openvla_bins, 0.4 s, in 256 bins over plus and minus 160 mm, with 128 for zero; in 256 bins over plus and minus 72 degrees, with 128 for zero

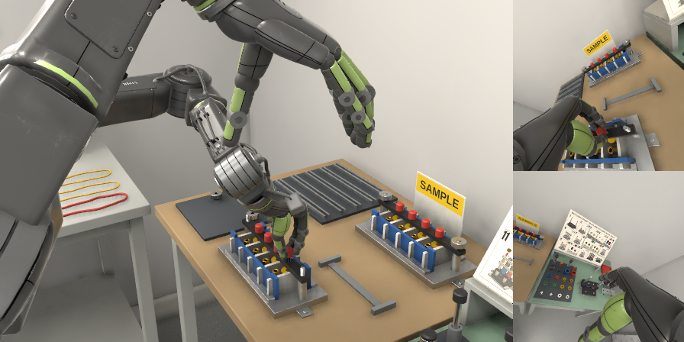R 35 -37 560, 3 90 43, 100 -7 7, 96, tips 15 -12 123, 21 106 124, 4 106 125, -13 107 122, -28 104 102. L 60 143 1095, 3 88 46, -68 36 -64, 8, tips 14 -34 124, 24 -56 126, 6 -58 126, -10 -42 57, -22 -41 52. Base. Camera 1542, -3 -90 -43

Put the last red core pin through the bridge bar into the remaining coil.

128 128 128 128 128 128 255 128 128 128 128 128 128 128 128 128 128 128 128 128 128 128 128 134 131 128 128 128 0 128 128 128 128 128 128 128 128 128 128 128 128 128 128 128 128 128 128
